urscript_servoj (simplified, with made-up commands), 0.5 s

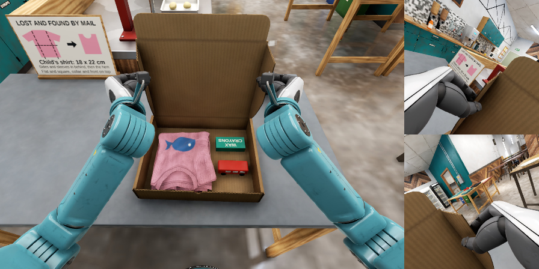R joints 30 20 -38 124 -31 -84 129, 563 -160 249, 88 36 -31, 39 -92 1, 10, tips 15 33 124, 17 59 127, 4 58 126. L joints 27 13 -35 123 -36 -81 125, 564 152 251, 89 -35 -30, -37 -93 0, 8, tips 15 -35 124, 17 -59 127, 5 -58 125. Torso joints 310. Base. Head 0 52. Camera 142 0 559, 62 0 -79, 0 -100 0
right: servoj([0.5261, 0.3413, -0.6687, 2.1675, -0.5420, -1.4645, 2.2574])
right: rq_move(228)
right: set_thumb([0.015, 0.033, 0.124])
right: set_index([0.017, 0.059, 0.127])
right: set_middle([0.004, 0.058, 0.126])
left: servoj([0.4708, 0.2204, -0.6025, 2.1457, -0.6244, -1.4171, 2.1791])
left: rq_move(233)
left: set_thumb([0.015, -0.035, 0.124])
left: set_index([0.017, -0.059, 0.127])
left: set_middle([0.005, -0.058, 0.125])
set_torso([0.310])
set_base([0.000, 0.000, 0.0000])
set_head([0.0013, 0.9076])

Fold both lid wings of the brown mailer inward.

right: servoj([0.5324, 0.3301, -0.7032, 2.1722, -0.5328, -1.4635, 2.2614])
right: rq_move(124)
right: set_thumb([0.015, 0.019, 0.124])
right: set_index([0.022, 0.083, 0.122])
right: set_middle([0.004, 0.083, 0.123])
left: servoj([0.4717, 0.2085, -0.6245, 2.1449, -0.6072, -1.4055, 2.1600])
left: rq_move(135)
left: set_thumb([0.015, -0.019, 0.125])
left: set_index([0.021, -0.079, 0.124])
left: set_middle([0.004, -0.077, 0.126])
set_base([0.000, 0.000, 0.0001])
